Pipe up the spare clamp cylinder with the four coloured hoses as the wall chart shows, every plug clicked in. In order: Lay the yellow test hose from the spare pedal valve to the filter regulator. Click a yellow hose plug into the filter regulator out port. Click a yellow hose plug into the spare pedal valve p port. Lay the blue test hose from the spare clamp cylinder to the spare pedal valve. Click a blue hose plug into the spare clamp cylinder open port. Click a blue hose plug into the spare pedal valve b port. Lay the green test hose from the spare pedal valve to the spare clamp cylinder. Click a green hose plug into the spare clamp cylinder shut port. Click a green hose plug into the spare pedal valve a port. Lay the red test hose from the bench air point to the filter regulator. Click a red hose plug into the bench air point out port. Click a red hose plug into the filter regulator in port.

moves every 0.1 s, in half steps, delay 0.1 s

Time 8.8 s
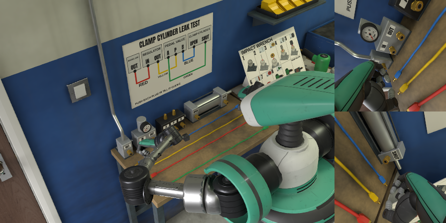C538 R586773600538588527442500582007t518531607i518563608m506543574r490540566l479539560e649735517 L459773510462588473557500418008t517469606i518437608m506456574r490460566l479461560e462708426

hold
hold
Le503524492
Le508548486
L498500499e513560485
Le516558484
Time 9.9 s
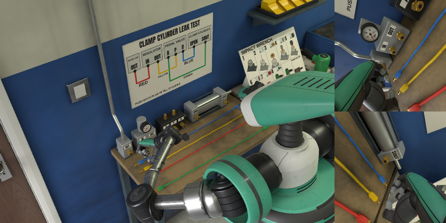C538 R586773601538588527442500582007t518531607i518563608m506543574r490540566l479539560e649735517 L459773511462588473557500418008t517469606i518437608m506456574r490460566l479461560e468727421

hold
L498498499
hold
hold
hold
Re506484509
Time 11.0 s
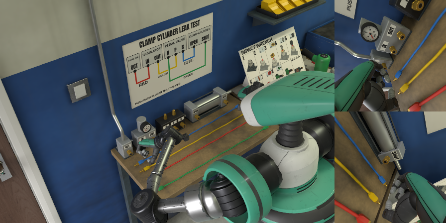C538 R585773601538588528442500582007t518531607i518563608m506543574r490540566l479539560e653726521 L459773511461588473557500418008t517469606i518437608m506456574r490460566l479461560e470731421

Re508452520
Re504454518
Re502456514
R501500498e501458513
Re498460513
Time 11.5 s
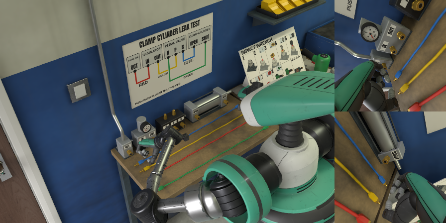C538 R585773601538588528442500582007t518531607i518563608m506543574r490540566l479539560e654714526 L459773511461588473557500418008t517469606i518437608m506456574r490460566l479461560e470731421

Re496464512
Re495466511
Re496466509
Re493466510
Re490466510
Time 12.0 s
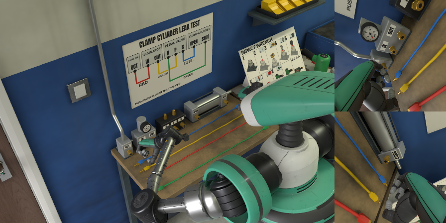C538 R586773601538588528442499582007t518531607i518563608m506543574r490540566l479539560e654705529 L459773510461588473557500418008t517469606i518437608m506456574r490460566l479461560e470731421

Re491464509
R498500499e489466509
Re486464510
R498500499498500499500e483462510
Re488472506
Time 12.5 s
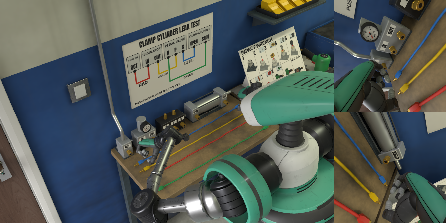C538 R586773601538588528442499582007t518531607i518563608m506543574r490540566l479539560e651696531 L459773510461588473557500418008t517469606i518437608m506456574r490460566l479461560e470731421

hold
R501498498
hold
hold
R500500500
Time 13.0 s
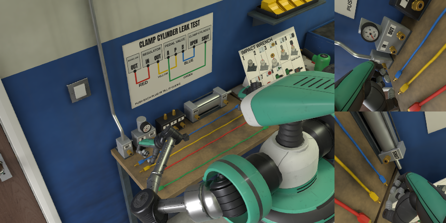C538 R586773600539588527442500582007t518531607i518563608m506543574r490540566l479539560e650692532 L459773510461588473557500418008t517469606i518437608m506456574r490460566l479461560e470731421

R495506497 L503508502
R487518488 L509524504
R477530481 L514538508
R474538479499500502500 L517546510501498498500
R477540481 L513544509
R487540488 L509540504
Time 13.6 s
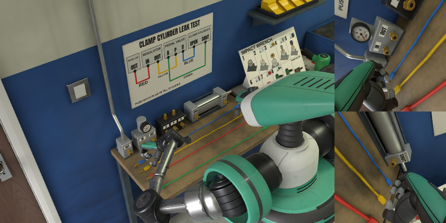C538 R582778597538588527442500582007t518531607i518563608m506543574r490540566l479539560e647694533 L462779512462588473558500418008t517469606i518437608m506456574r490460566l479461560e473734422

R495534494 L503532502
R500526497e488504503 L501526498
R500514500 L500516500
hold
hold
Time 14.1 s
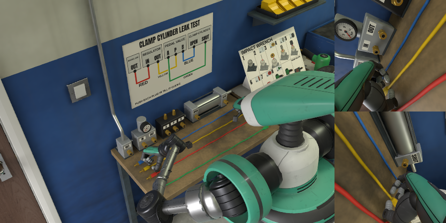C538 R580785596538588527442500582007t518531607i518563608m506543574r490540566l479539560e643697534 L463786513462589473558500419008t517469606i518437607m506456574r490460566l479461560e475736423

R500502500 Li500500501
hold
Rt500502500i500498500 Lt501498500i500501501
Rt500505500i501495500 Lt501495500i501504501
hold
Ri500495500 Li500504501
R500502500i500495500 Li500504500
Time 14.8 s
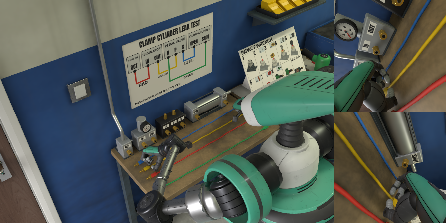C538 R580786596538589527442500582002t518535606i519559607m506543574r490540566l479539560e643697534 L462786513462589474558501419003t518466606i518439607m506456574r490460566l479461560e475736423

Rt500501500 Li500504501
Rt500502500i501496500 Lt500498501i500504501
Rt500503500i501496500 Li500504501
Rt500503500i501495500 Lt500497500i500504500
Rt500504500 Li500505500
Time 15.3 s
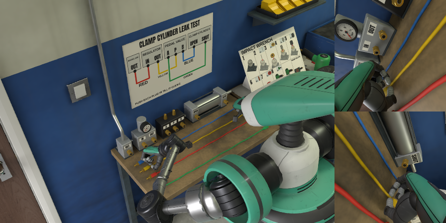C538 R580785596538589527442500582000t518537607i519555608m506543574r490540566l479539560e643697534 L463786513462589474558501418000t517463607i519444608m506456574r490460566l479461560e475736423

Rt500500499i500499499 Lt500497500i501505500
Rt501510494i501491494m500500499r500500498l500500499 Lt500496500
Rt502519487i503482487m500500497r500500497l500500497 Lt500500499i500501500
Rt504526482i506477482r500500497l501500497 Lt501491495i501509495m500500498r500500498l500500499
Rm500500497r500500497 Lt503482488i504517488m500500497r500500497l500500497
Rm500500497r500500497l501501498 Lt504475482i506523482m500500497r500500497l501500497
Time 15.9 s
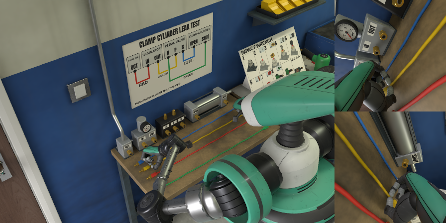C538 R580786596538589527442500582000t518538606i519553607m506544572r490540564l479539557e643697534 L463786513462589474558501419000t517462606i519446608m506456574r490460566l479461560e475736423

R500500500m500500497r500500497l501500498 Lm500500497r500500497
R498490499m500500497r500500497l500500498 L501496498m500500497r500500497l501499498
R498476499m500500497r500500497l500500498 L501482498i505522484m500500497r500500497l501500498
R496462499t503523483i505478483m500500497l500500498 L503464500i505522483m500500497r500500497l500500498
R497454498t503520487i505481487m500500497r500501497l500501498 L504454501t503479485i504520486m500500497r500500497l500500498
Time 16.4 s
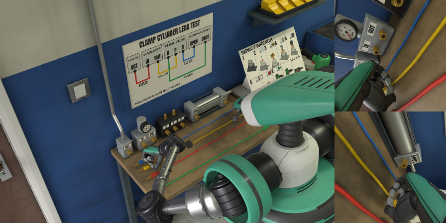C538 R580784595538589527442500582000t518539606i519554608m507544567r490540559l479540554e644696534 L463785513462589473558500418000t518461606i519447607m507456569r490460561l479460556e475736423

R497456498t502516490i503485490m500500497l500501498 L503458500t503482488i504517489m500500497l500500498
R500464497t501512493i502488493m500500497r500501498l500501498 L502464501t502486492i503513492m500500497r500499497l500499498
R498478499m500501498r500501499 L500478500t501487492i502512492m500500497l500499498
Rt501513492i502487492l500501499 L502490501l500499498
Rr499502499 Lm500499498r499499499
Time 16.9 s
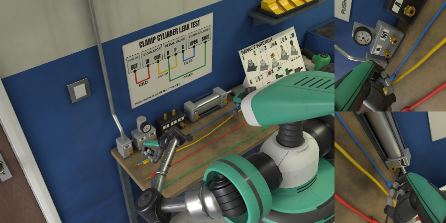C538 R579775595538589527442500582000t518538607i520554608m507544563r490541556l478541551e647693533 L463776513462589473558500418000t518461607i519447608m507456564r490459557l479459552e473734424

Ll500499499
Lr500498499
Lt501487492
hold
hold
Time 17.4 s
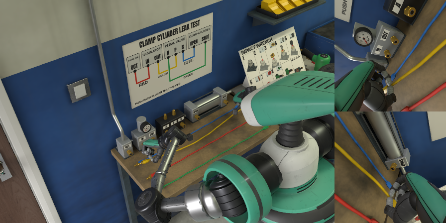C538 R579775595538589527442500582000t518538607i519554608m507545562r490543555l478542550e647693533 L464776513462589473558500418000t518461607i520447608m507455562r490458556l478458551e473734424

hold
hold
hold
hold
hold
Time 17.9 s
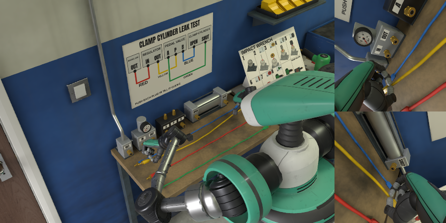C538 R579775595538589527442500582000t518538607i519554608m507545562r490543555l478542550e646693533 L464776513462589473558500418000t518461607i520447608m507455562r490457556l478458551e473734424

hold
hold
hold
hold
R516498477500498500500 L515498476
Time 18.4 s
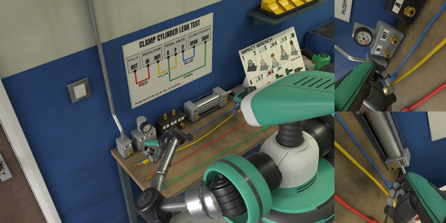C538 R579775595538589527442500582000t518538607i519554608m507545562r490543555l478542550e646693533 L464776513462589473558500418000t518461607i520447608m507455562r490457556l478458551e473734424

R534498453 L532498452500502500500
R553496430e568498467 L548496429
R559496417502498501500t502515490i503485490e574498459 L558496419t502484490i502515490
R565498409t502518488i503483488e583510446 L563496412499502502500t502482488i503517488
R566500407498496499500t502520486i504481486e587520434 L562498409t502480486i503519486
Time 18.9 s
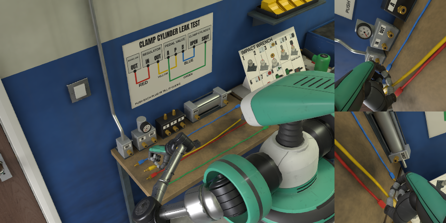C538 R588774583537588528441499581000t518538607i519554608m507545562r490543555l478542550e659693527 L472776501462589474557500418000t518461607i520447608m507455562r490457556l478458551e472735414

R568500408498496499500t503522484i505479484 L562498409500504500500t503478484i504520484
R566502412498494499500t503524482i505478482 L563500412498506499500t504476482i505522482e494496447
R554504421500484500500t504525481i506477481 L558504419498514499500t504475481i505523481
R541506436500474500500 L548506433499522502500
R518504461500466497500 L528506464499530502500
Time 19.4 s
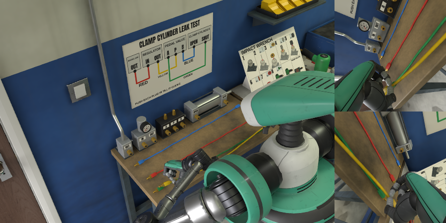C538 R604774561535589530436499577000t518539607i519553608m507545562r490543555l478542550e679697508 L488775479460589477552501414000t518461607i519447608m507455562r490457556l478458551e470735400

R495500487500464497500 L512500494498536499500t503478484i504520484
R480498503500462500500t503523483i505478483 L498496513498538499500t502482488i503517488m500499499r499499499
R477496508499462502500t504524482i506478482 L493494520500538500500t502486491i503513491l500499499
R475490504500460500500t504525481i506477481 L494490523500538500500t502483489i503515489
R473486503500460500500 L496486522500538500500t503481487i504518487m500500501
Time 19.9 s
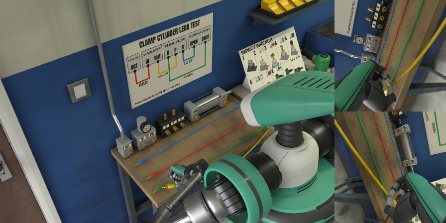C538 R603774557525588540415500553000t518539607i519553608m507545562r490543555l478542550e685696499 L490776477454588489524500403000t518461607i519447608m507454561r490457555l478458550e467729390

R470482501500462500500 L499482522500538500500t503478485i505520485r500500501l501501501
R468480500500462500500 L499480522500538500500t503476483i505521483
R464476499500462500500t503523482i505478482 L501478523500538500500t504475480i506523480
R464472499500460500500t502520486i504481486m500501500 L503476524500538500500
R460470498500460500500t502519487 L504474525500540500500i506523481
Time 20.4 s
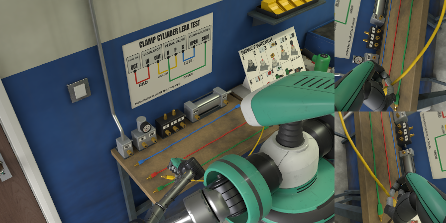C538 R595770557510588546402500522000t518539607i519554608m507545562r490543555l478542550e685694499 L490771483453588504491500400000t518461607i519447608m507454562r490457556l478458551e464722386

R456470496502462501500t502520486 L503472527501540498500
R445470495500462500500t503522484i505479484 L502470531501538498500
R436468493500460500500 L502470538500538500500
R423466494500460500500t502518488i504483488m500500499r500501499 L503468547500538500500e489482526
R411464493500462500500t501515490i503485490 L503466554500538500500
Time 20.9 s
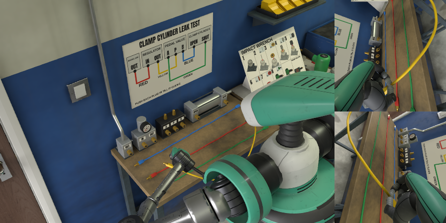C538 R581762556494588547401500487000t518539607i519554608m507546562r490543555l478542550e681694506 L491764491457588520459500409000t518461607i519447608m507454562r490457556l478458551e462716386

R402466496500464500500t501515491 L501464560500538500500
R397472503499466502500t501513493i503487492 L498468568500538500500
R395490513499472502500t501515490i503485489m500500501e416504573 L489482581500536500500t504475481
R398506523500480500500t502518488i504483487r500500501 L482500590501534498500
R409516531502488501500t502520486i504481485 L477516587501528498500
